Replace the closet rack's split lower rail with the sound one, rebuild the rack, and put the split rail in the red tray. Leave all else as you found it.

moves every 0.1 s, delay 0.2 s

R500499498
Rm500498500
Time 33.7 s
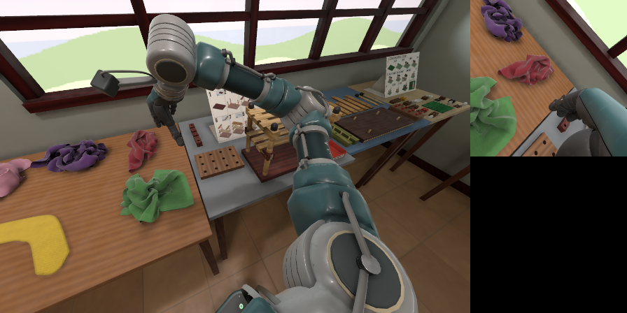C544 R450563336499600500433499574096t515488623i521606624m504606625r487607622l472604602e539551339

Ri498500500m500481499r500489501l500498501
Ri496500500m500456485r500458494l502476507
Ri495500500m502445462r502437467l506446496
Rm502459456r503449447l507439468
Ri498500500m502482469r502476456l505461455
Rr501496479l501489465
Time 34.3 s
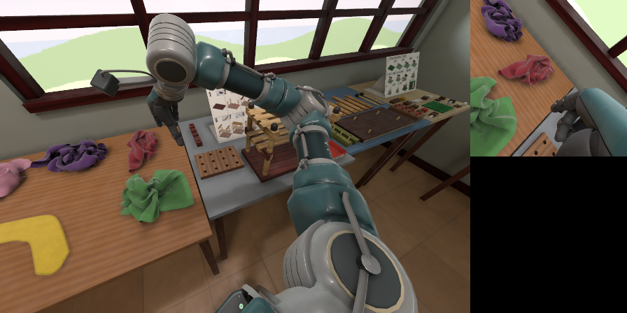C544 R450563336499600500433500574076t515488623i517605624m505553600r488550603l476563606e539551339

Rm500499494l500501484
Rm500500495r500500498l500501494
Rr500501496l501500497 B503504500
B510514500
Rr500500498 B520527500
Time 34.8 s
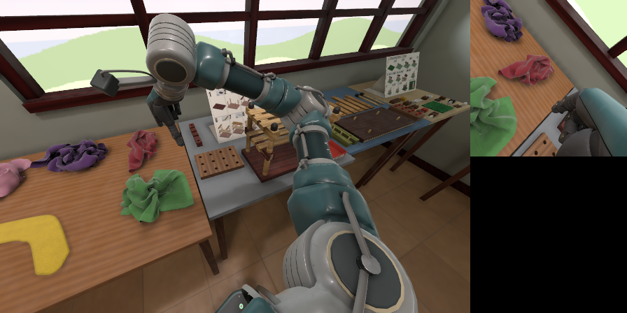C544 R450563336499600500433500574072t515488623i516605624m506544575r490539569l478539561e539551339

Rr500500499 B529539500
B534545500
B534545500
R502500500 B530539500
B522529500
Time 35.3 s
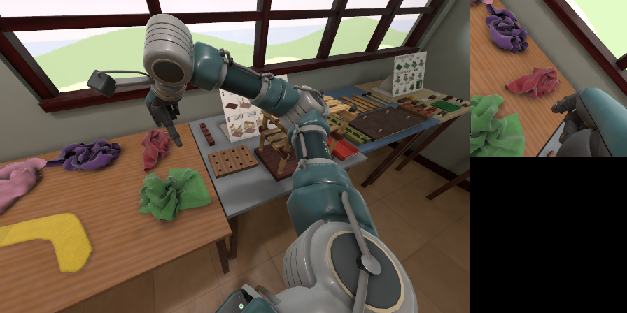C544 R449563336500600500433500574072t515488623i516605624m506544574r490540566l479539560e541551339

B511515499
hold
hold
hold
hold
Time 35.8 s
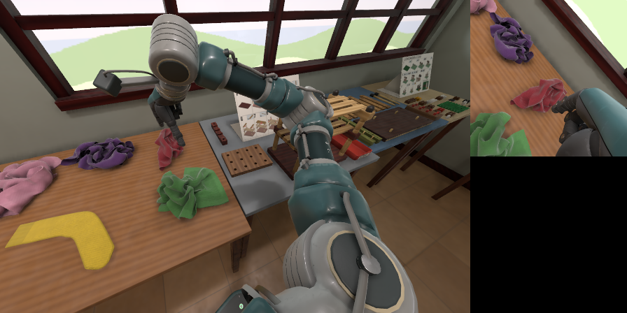C544 R451563336500600500433500574072t515488623i516605624m506544574r490540566l479539560e540551339

hold
hold
hold
hold
hold
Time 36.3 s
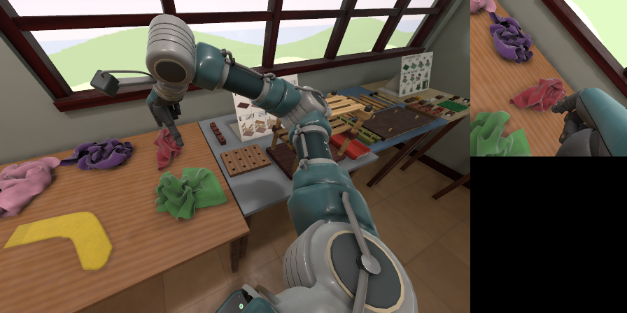C544 R450563336500600500433500574072t515488623i516605624m506544574r490540566l479539560e539551339

hold
R502502505500502500500t500504501i500497501
R505505512500505501500t500509501i500491501
R509509522499510502500t500511501i500489501
R511512529498513502500t500513500i500488500
R512516533498516502500t500512500i500487500
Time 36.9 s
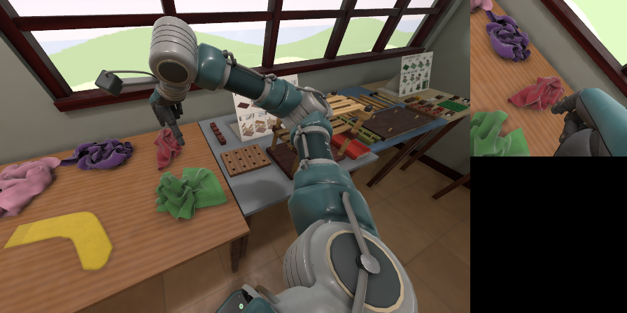C544 R451564339499600500435499576066t515492624i516601625m506544574r490540566l479539560e540552339

R512517535499518503500t500513500i500487500
R512517533499520504500t500504500i500497500
R512516532499520504500t500516499i500486499m500500499r500501499l500500498
R511516530499520504500t500502500i500497500m501500500r500501500l500500499
R511516529499520503500t500503500i500496500m500500501
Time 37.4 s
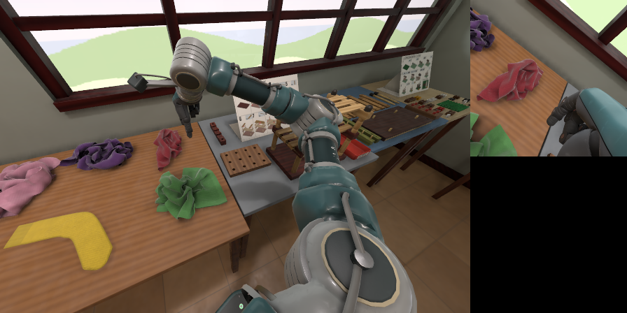C544 R457572355494600498459500591038t515510624i516583625m506544574r490540566l479539560e547556337

R510515528500520503500t501509499i501490499m500500499r500500499
R510515527500519504500t502528494i503471493m500500497r500500497l500501498
R510514526500519504500t500502500i500498500m500499500r500499500l500500501e503503499
R510514525500520504500t499491501i498512502m500500501r500500501l500500501e500501500
R509514525501520504500m500500502r500500502
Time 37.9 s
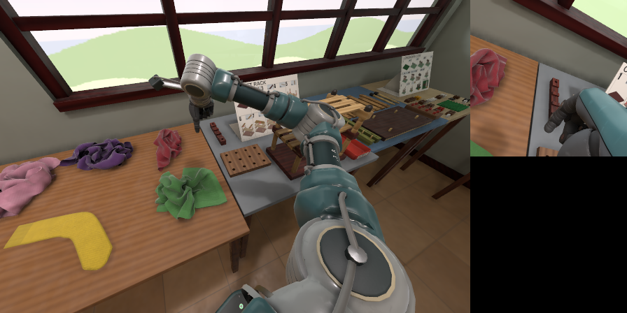C544 R462580371487599499492500600014t516526623i517565624m506544573r490541565l479539559e549560336

R509515525501519504500
R509514525502519504500i500502500
R509515525502520503500
R509515525502520503500
R509516525502520503500
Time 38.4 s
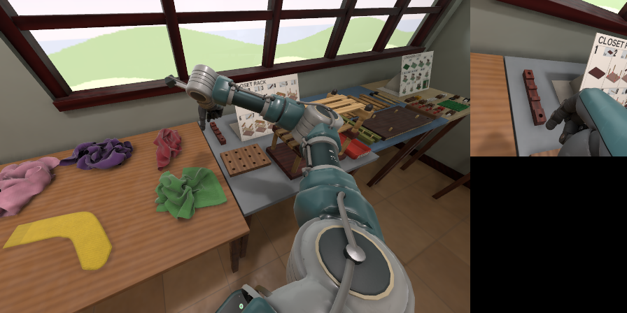C544 R466587385480598505526500597028t515517624i515577625m506543574r490540566l478539560e548561337

R509517525502519503500
R509518525502520503500
R509520524503520503500
R508521524503520503500
R508524524503519503500
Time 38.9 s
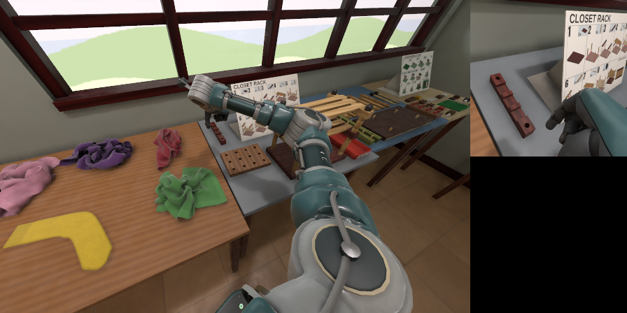C544 R470595397478597514554500584029t515517624i515577625m506543574r490540566l478539560e543565338

R507527524504519503500
R507532524504520502500e477511501
R506536523504520502500e473511501
R505537520503517502500
R504537515503513501500
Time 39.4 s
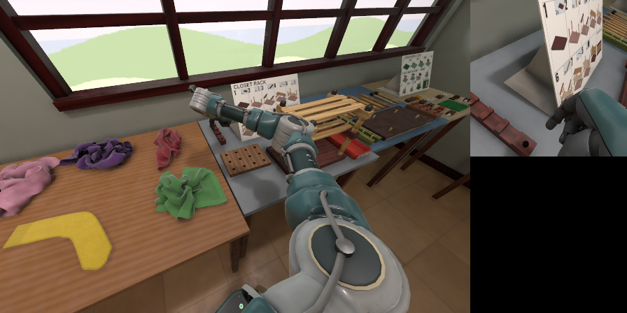C544 R475608411480594526579500561029t515517624i515577625m506543574r490540566l478539560e534570338

R502529509502508501500
R501521503
R500510499
hold
hold
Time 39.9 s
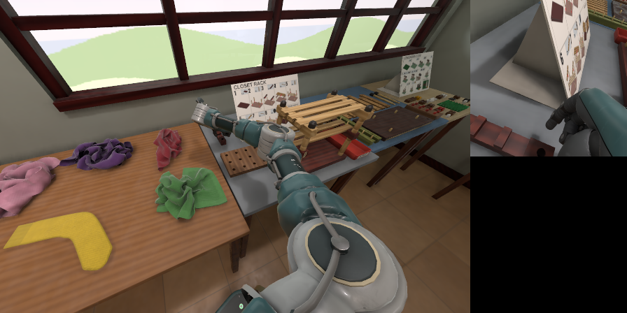C544 R477626420485593534591500541029t515517624i515577625m506543574r490540566l478539560e525577338

hold
hold
hold
R500498498
R500497497
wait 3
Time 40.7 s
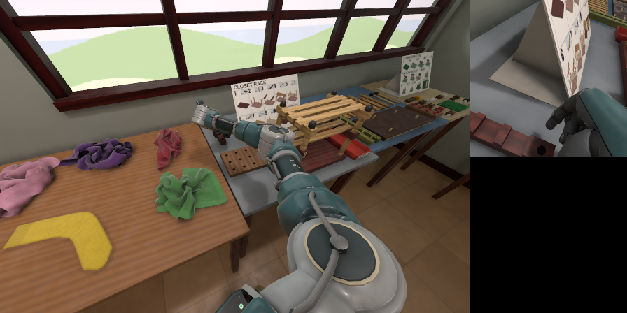C544 R477627419485593534591500541029t515517624i515577625m506543574r490540566l478539560e525577338

R500505499t500502500i500498500
R501512498t500507499i500493499m500500499r500500499
R501520498500500499500t500501500i500498500m499500500r499500500
R501522498m500500501r500500501
R501520497m500500501r500500501
R501513498
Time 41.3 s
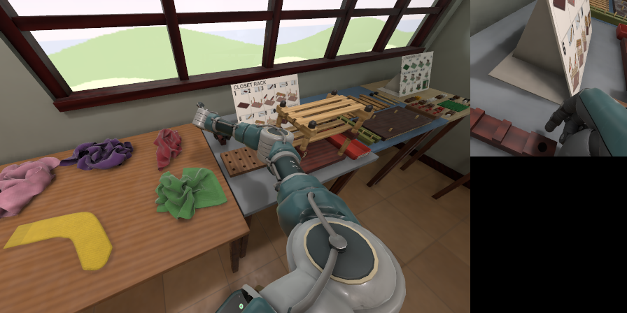C544 R477631419485593534591500541022t515521624i515573625m506543574r490540566l478539560e524579337

R500506498
hold
R500499498
hold
hold
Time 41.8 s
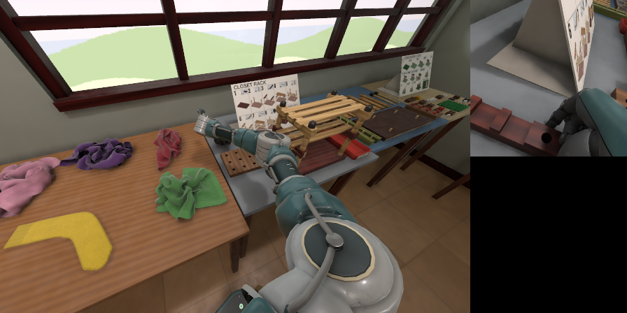C544 R477638419485593534591499541026t515518624i515575625m506543575r490540566l478539560e523582336

hold
Rt500503500i500497500
Rt500505500i500495500
Ri500495500
Rt500504500i500495500
Rt500503500i500495500
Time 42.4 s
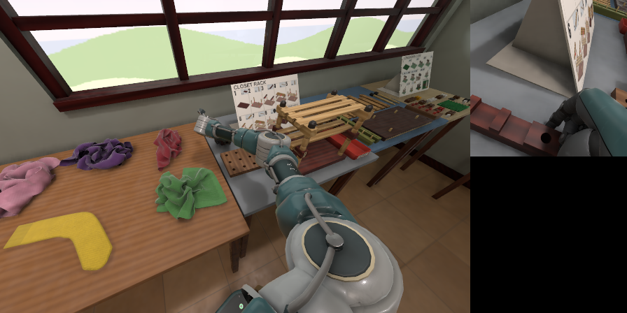C544 R477638419485593534591499541021t515521624i515571625m506543575r490540566l478539560e523582336

Rt500503500i500495500
Rt500503500i500494500
Rt500501500i500497499
Rt501507499i501492498m500500498r500500498l500500499
Rt501513497i502488496m500500497r500500497l501500497
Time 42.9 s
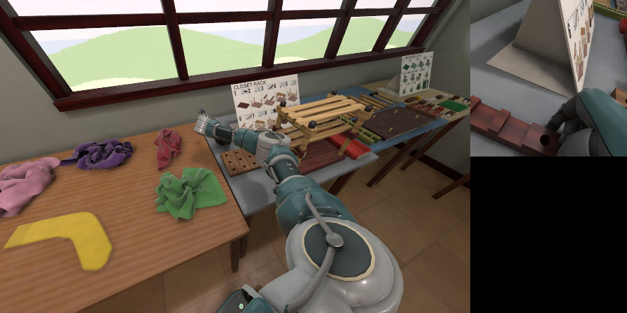C544 R477638419485593534591499541016t515524624i515567626m506543575r490540566l478539560e523582336

Rt501515496i502487496m500500497
Rt501515496i502486496m500500497r500500497l501501497
Rm500500497r500500497l501501497
Rm500500497r500500497
Rm500500497r500500497l500500498
